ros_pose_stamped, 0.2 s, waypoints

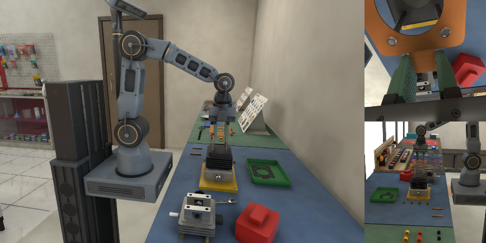R 405 21 228, 0 -1 -100, 100 0 0, 27. Base. Camera 381 -715 456, -16 96 -25, 99 17 1
pose: {position: {x: 0.4047, y: 0.0210, z: 0.2283}, orientation: {x: 0.706, y: 0.709, z: -0.002, w: 0.004}}
gripper: {position: 0.0271}
base: {forward: 0.0000, left: 0.0000, turn_left: 0.000}

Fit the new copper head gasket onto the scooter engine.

pose: {position: {x: 0.4046, y: 0.0211, z: 0.2024}, orientation: {x: 0.706, y: 0.708, z: -0.003, w: 0.004}}
gripper: {position: 0.0228}
